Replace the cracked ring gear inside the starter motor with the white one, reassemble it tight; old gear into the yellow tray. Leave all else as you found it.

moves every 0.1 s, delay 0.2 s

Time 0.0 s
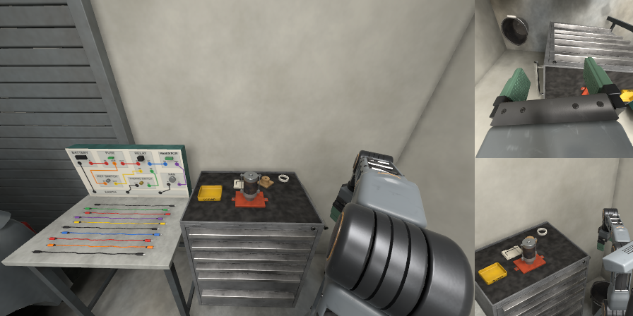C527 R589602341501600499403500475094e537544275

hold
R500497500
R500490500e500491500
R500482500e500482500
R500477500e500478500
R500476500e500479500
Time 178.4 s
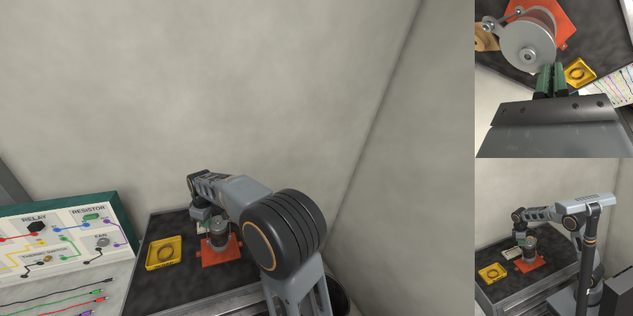C527 R467625354501600500456500410007e513548288

R501500501500556500500
R501500501500556499500
R501500501500556499500
R501500501500556500500
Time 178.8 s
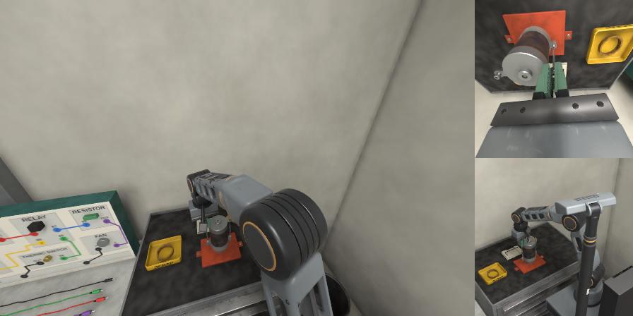C527 R467625353500600500404500472007e513548288

R501500501500556500500
R501500501500556499500
R501500501500556499500
R501500501500556500500
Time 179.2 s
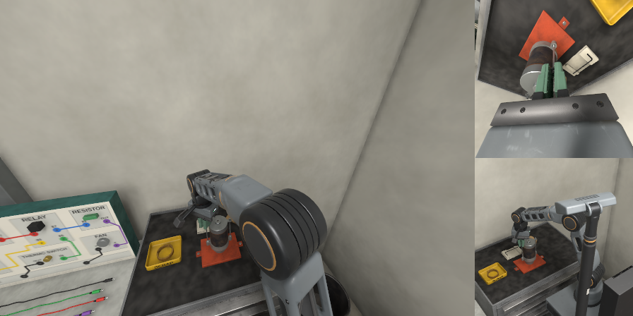C527 R467625353501600500415501552007e513548288

R501500501500556500500
R501500501500556499500
R501500501500555499500
R501500501500555499500
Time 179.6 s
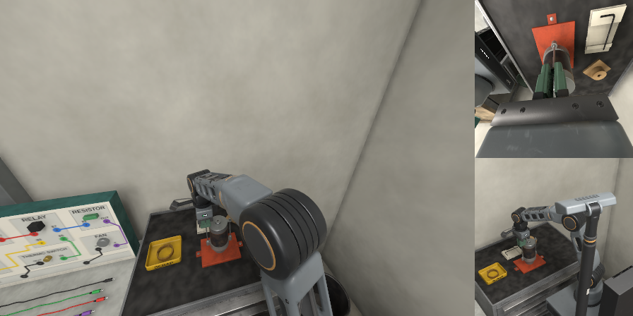C527 R467625354500600499482501598007e513548288

R501499501500553499510
R501499500500535499506
R501499500501515500500
hold
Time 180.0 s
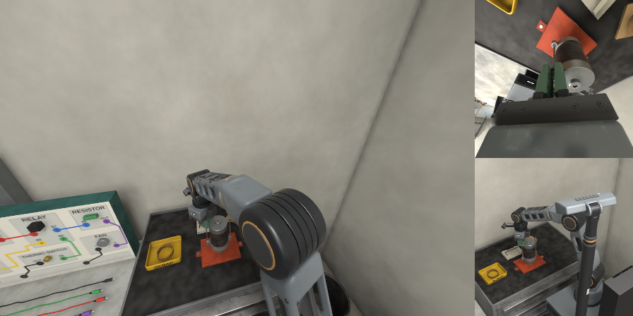C527 R467625354501600499558500581007e513548288

R501499500500500500500
hold
hold
hold
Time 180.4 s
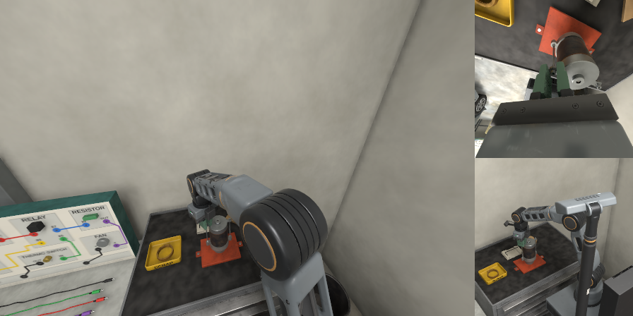C527 R467625354500600500569500573013e513548288

hold
R500500500500477500500
R500500500500454500500
R500500500500444500500
R500500500500444500500
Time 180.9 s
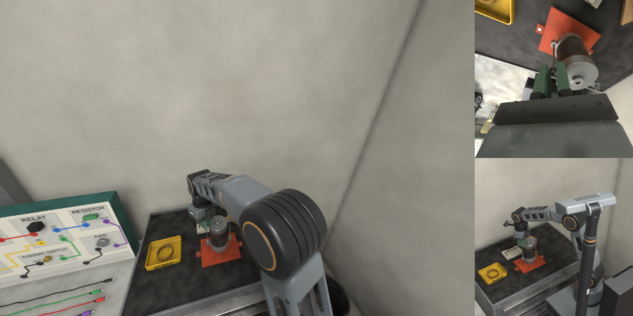C527 R467625354501600500559500581013e513548288

R500500500500444501500
R500500500500444501500
R501500501500444500500
R501500500500444500500
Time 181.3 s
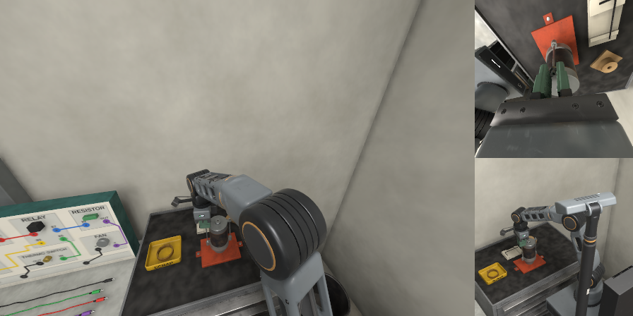C527 R467625353501600500480500598013e513548288

R500500500500444500500
R500500500500444501500
R500500500500443500500
R500500500500444500500
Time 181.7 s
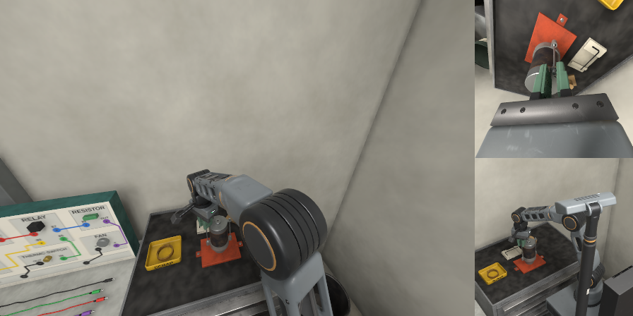C527 R467625354501600500414501551013e513548288

R500500500500444500500
R500500500500444500500
R500500500500444500500
R500500500500443501500
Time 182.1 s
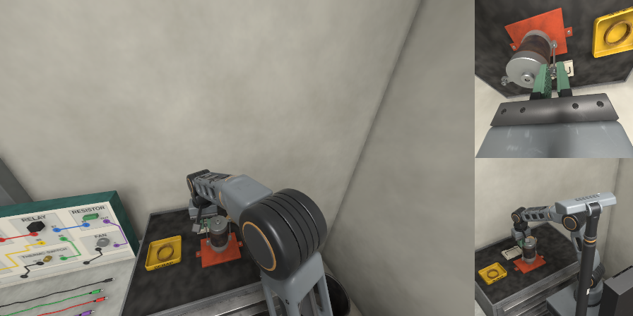C527 R467625354501600500404501471013e513548288

R500500500500443501500
R500500500500444500500
R500500500500444500500
R500500500500444500500
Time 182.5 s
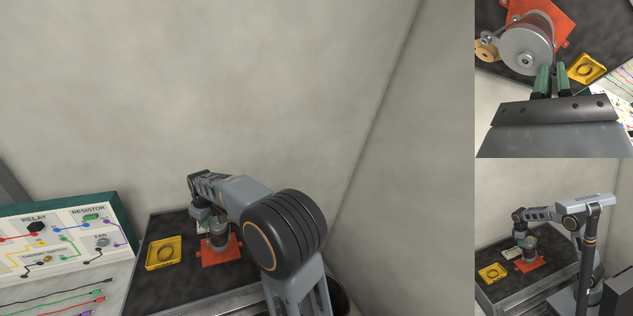C527 R467625354500600500458500409013e513548287

R501500500500445500500
R500500500500444500500
R500500500500444500500
R500500500500443500500
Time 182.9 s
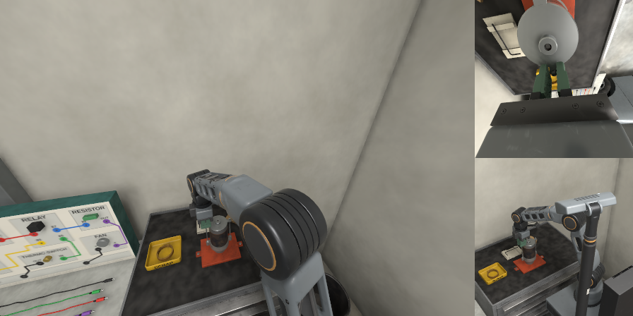C527 R467625354501600500538499408013e513548288

R500500500500444501500
R500500500500444501500
R500500500500444500500
R500500500500447500487
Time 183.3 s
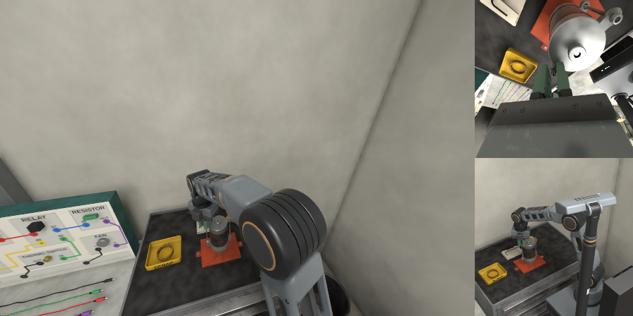C527 R467625354501600500594499466013e513548288

R500500500500466500500
R501500500500486500500
R500500500500498500500
R500500500500506500500
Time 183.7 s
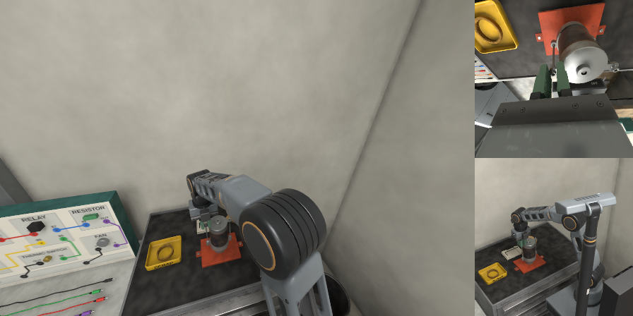C527 R467625354501600500594499535013e513548288

R501500501500525500500
R501500501500545500500
R501500501500554500500
R501500501500557500500
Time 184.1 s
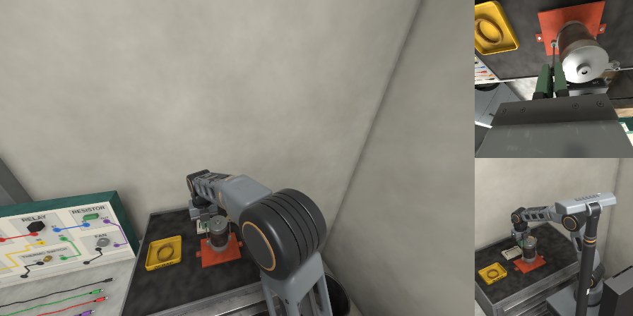C527 R467625353501600500597499523007e513548288

R501500501500557499500
R501500501500556499500
R501500501500556499500
R502500501500556499500
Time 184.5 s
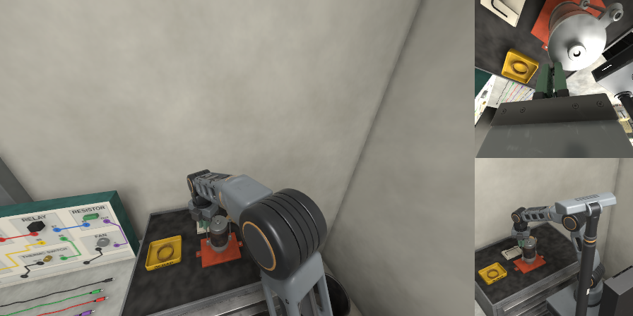C527 R467625354501600500583499445007e513548288

R502500501500557499500
R502500501500557499500
R502500501500557499500
R502500501500557499500
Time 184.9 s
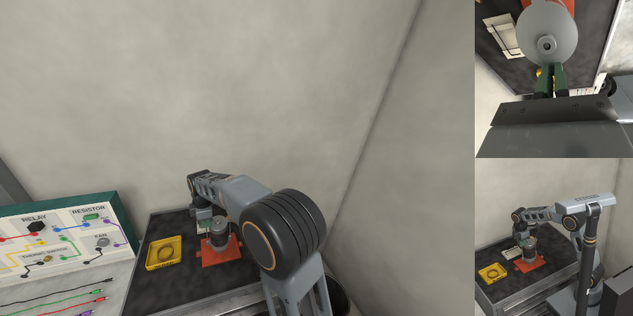C527 R467625354501600500517499401007e513548288

R502500501500557499500
R501500500500556499500
R501500500500557499500
R501500500500556500500
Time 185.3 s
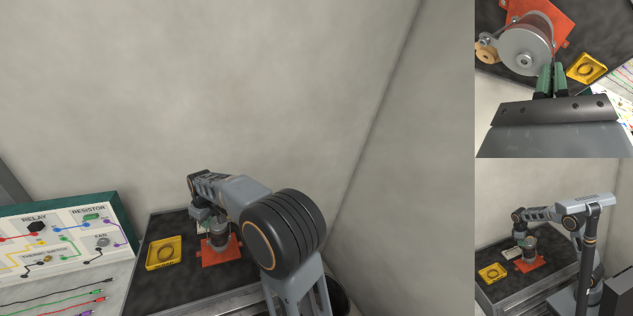C527 R467625354501600499438500421007e513548288

R501500500500557500500
R501500501500556499500
R501500501500555499500
R501500501500556499500
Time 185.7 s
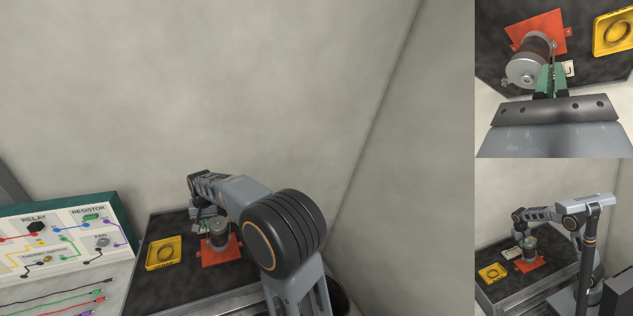C527 R467625354500600500400500493007e513548288

R501500500500556500500
R501500500500556500500
R501500500500556499500
R501500501500556499500
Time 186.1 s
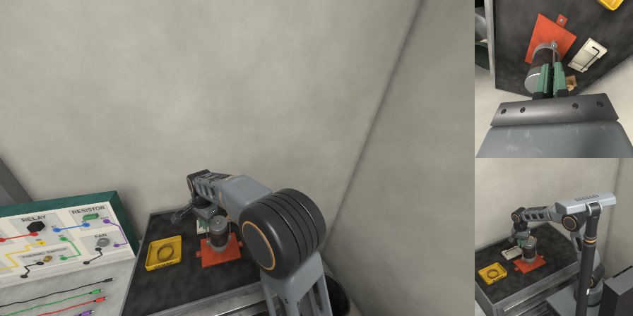C527 R467625354501600499427501568007e513548288

R501500501500557499500
R501500501500556499500
R501500501500555499500
R501500501500552500510
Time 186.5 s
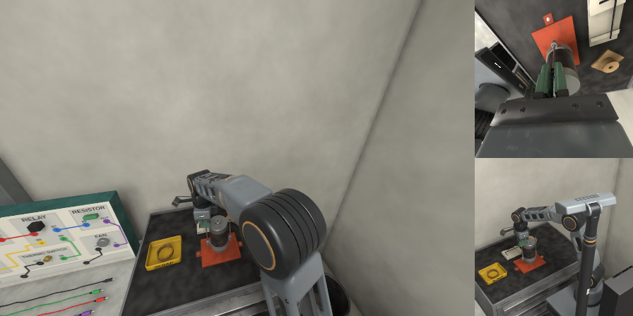C527 R467625354501600499502501600007e513548288

R501500501501535500506
R501500501501515499500
hold
R501500501500500500500
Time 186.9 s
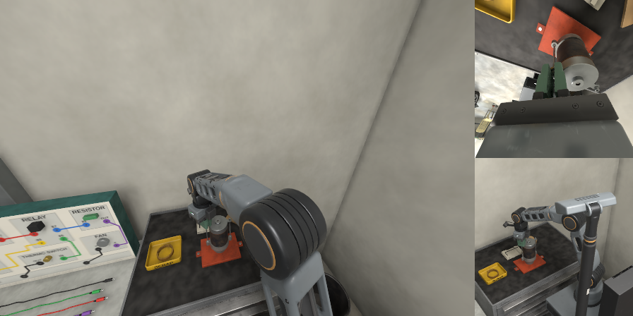C527 R467625354500600500566500575007e513548288

hold
hold
hold
hold
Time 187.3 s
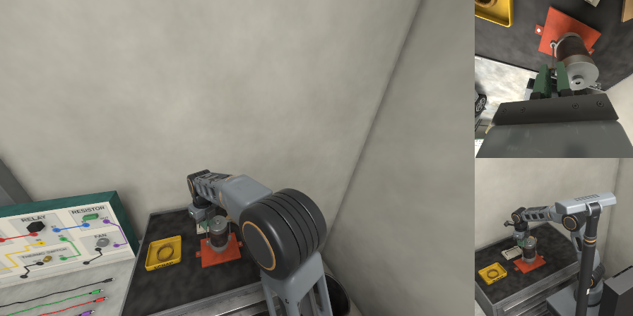C527 R467625354501600500568500573013e513548288

R500499500500477500500
R500499500500454500500
R500500500500444500500
R500500500500443500500
R500500500500444501500
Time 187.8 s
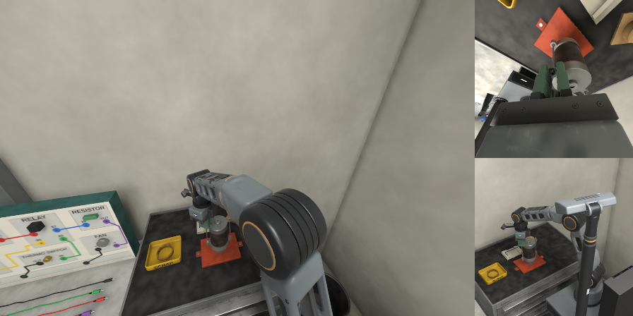C527 R467625354501600500531500595013e513548288

R500500500500444501500
R500500500500444500500
R500500500500444500500
R500500500500444500500
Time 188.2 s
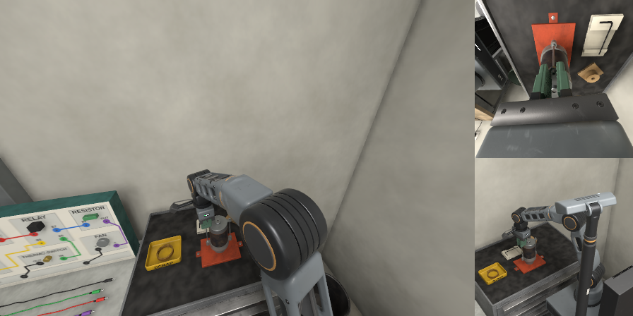C527 R467625354501600500451500587013e513548288

R500500500500444500500
R500500500500444500500
R500500500500444500500
R500500500500443500500
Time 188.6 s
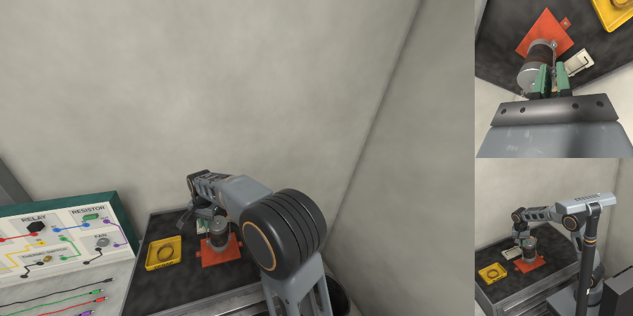C527 R467625354501600500403501522013e513548288

R500500500500444500500
R500500500499445500500
R500500500499444500500
R500500500500444501500
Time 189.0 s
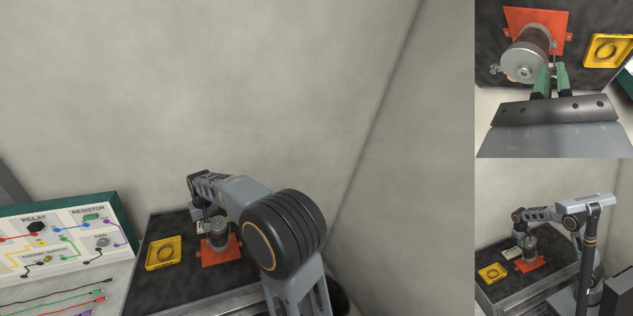C527 R467625354501600500418501443013e513548288

R500500500500443501500
R501500500500444500500
R501500500500444500500
R500500500500444500500
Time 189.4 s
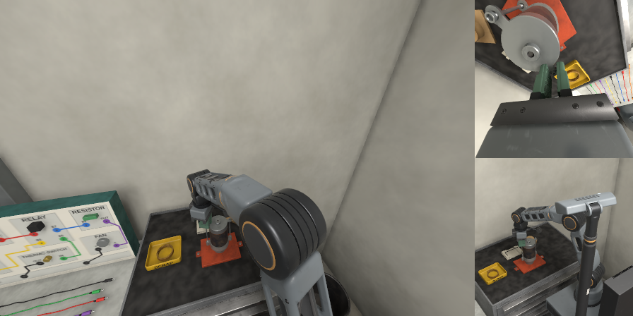C527 R467625354501600500488500401013e512548288

R500500500500444501500
R500500500500444501500
R500500500500444500500
R500500500500444500500
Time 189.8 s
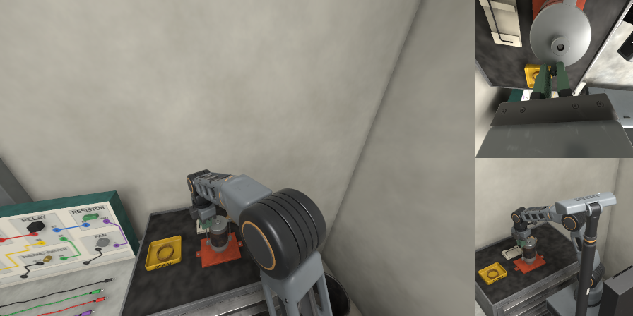C527 R467625354501600499565499424013e513548288

R500500500500444501500
R500500500500444501500
R500499500500448500487
R500500500500465500500
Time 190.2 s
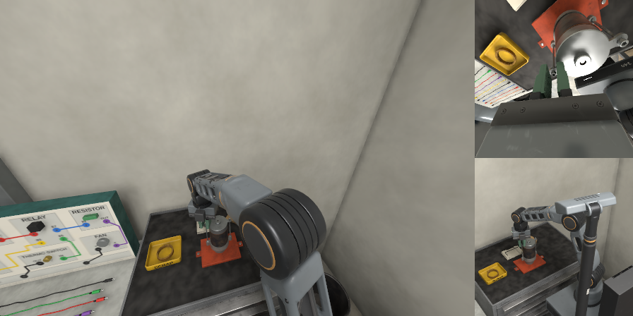C527 R467625354501600499600499496013e512548288

R500500500500486500500
hold
R501500500500506500500
R501500500500525500500
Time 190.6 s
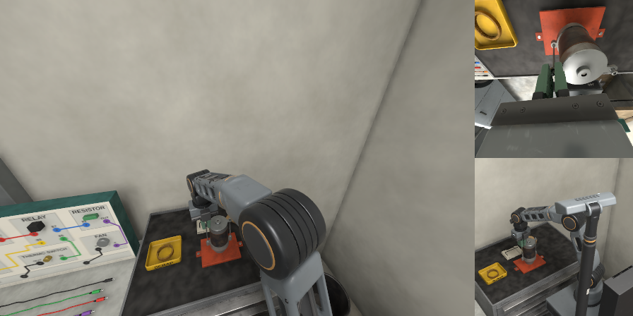C527 R467625354501600499593499538008e512548288

R501500500500545500500
R501500500500554500500
R501500500500556499500
R501500500500556499500
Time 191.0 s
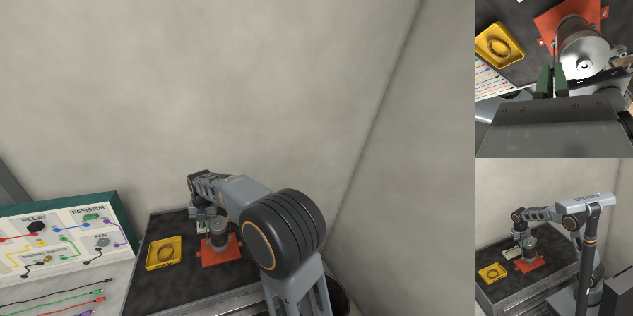C527 R467625354501600500600499494007e513548288

R501500500500555499500
R501500500500556500500
R501500500500556500500
R501500500500556499500
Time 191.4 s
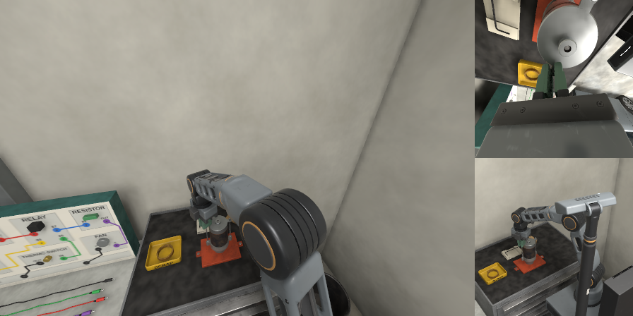C527 R467625354501600500563499422007e513548288

R501500500500556499500
R500499501500556499500
R500499501500556500500
R500499501500556500500
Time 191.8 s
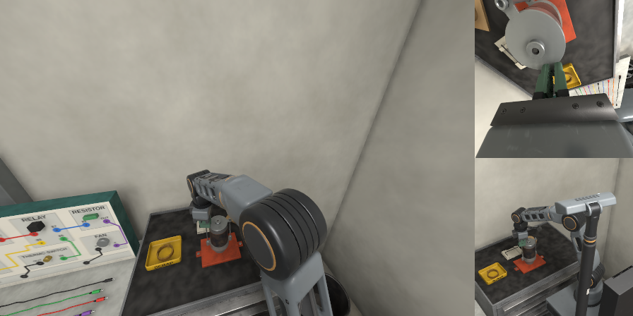C527 R467625353501600500485500401007e513548288

R500499501500556500500
R501499501500556500500
R501499501500557500500
R501499501500556499500
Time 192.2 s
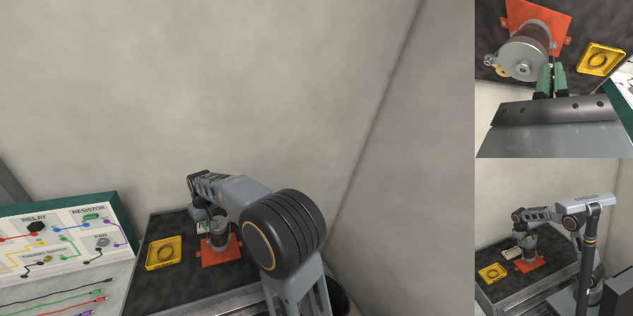C527 R467625353501600499417500444007e513548288

R501499501500556499500
R501499501500556500500
R501499501501556500500
R501499501500556499500
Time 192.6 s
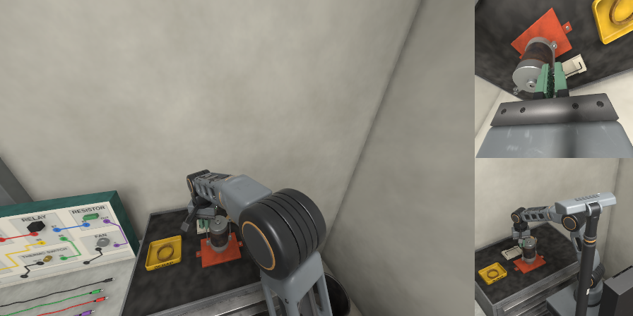C527 R467625353501600499403501523007e513548288

R501499501500556499500
R501499501500556499500
R501500501501556500500
R501500501501555500500
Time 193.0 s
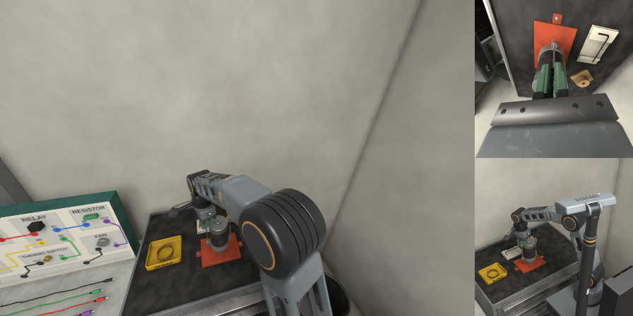C527 R467625353501600499452501588007e513548288

R501500501500556500500
R501499501500556499500
R501499501500552499510
R501499500500534500506
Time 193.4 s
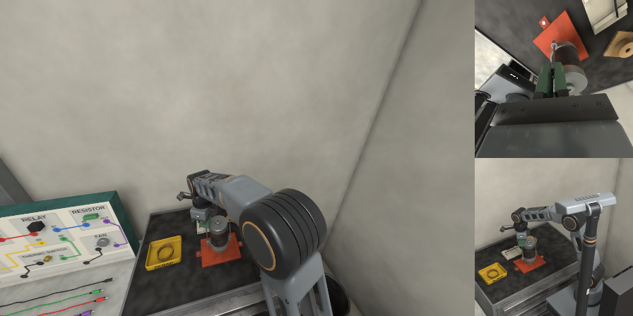C527 R467625354501600500532500595007e513548288

R501499500500515500500
R501500500500504500500
hold
hold
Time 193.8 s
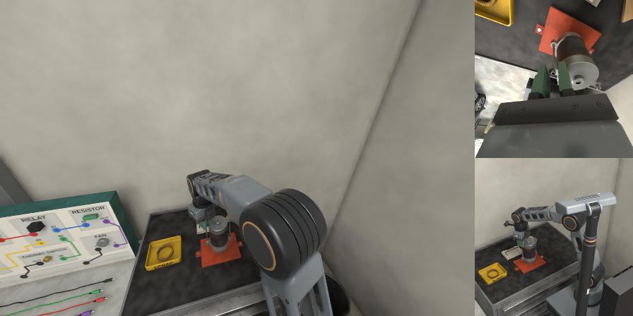C527 R467625354501600500568500573017e512548288

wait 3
R500495500
R500491500500498500503
R501491500500492500500
R502493501500484500500
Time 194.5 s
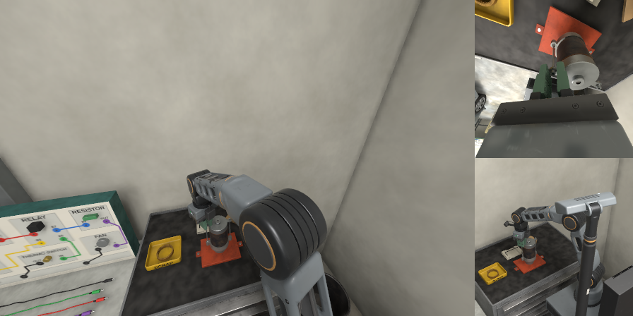C527 R467625353501600500568500573013e513548287

R504494502500471500500
R506494502500459500500
R508495502500452501500
R510496502500448501500
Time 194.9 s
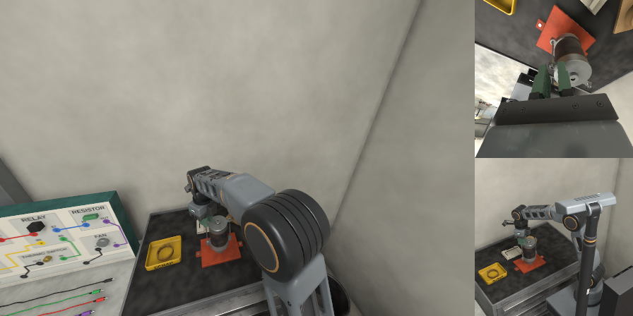C527 R468621354501600500548500588016e513548287

R511497502500447500500
R511497503500447500500
R511498503500447500500
R512498503500446500500
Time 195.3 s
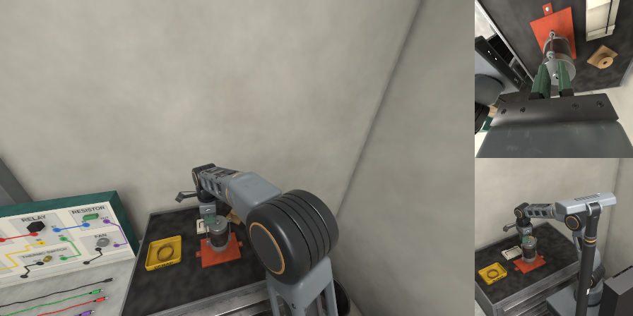C527 R472620355501600500476501597016e515547286

R512499503500446500500
R511500503500446501500
R511500503500447501500
R511500503500446500500
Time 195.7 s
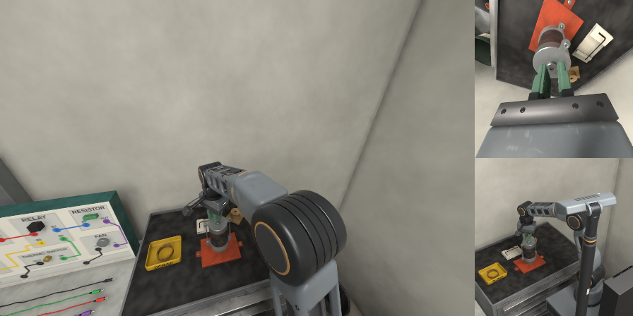C527 R477619356501600500414501551016e517546285

R511500502500446500500
R511501503500446500500
R511501503500447500500
R511502503500447500500
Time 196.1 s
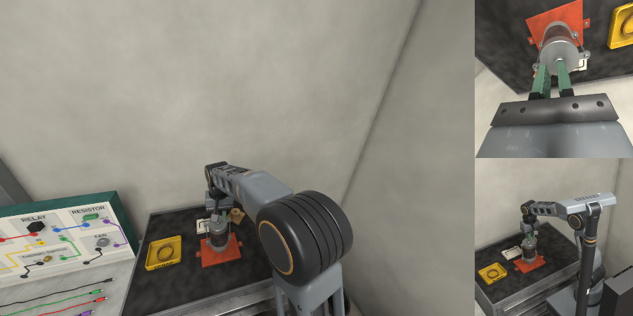C527 R482619357501600499403500474016e519546285

R511502502500446500500
R511503502500447501500
R510504502500449501500
R508505502501454500500
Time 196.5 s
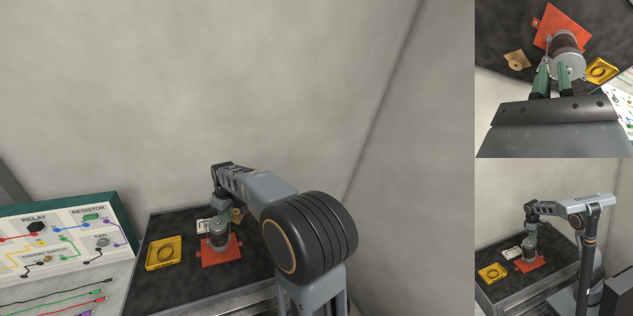C527 R486620358501600499451500413016e520546284

R505506501501465500500
R502506501500476500500
R501507501500488500500
R500508501500496500484
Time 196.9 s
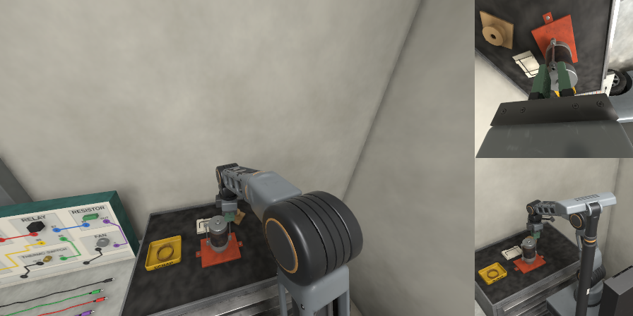C527 R490622359500600500514500401016e521546284

R500505500
hold
hold
hold
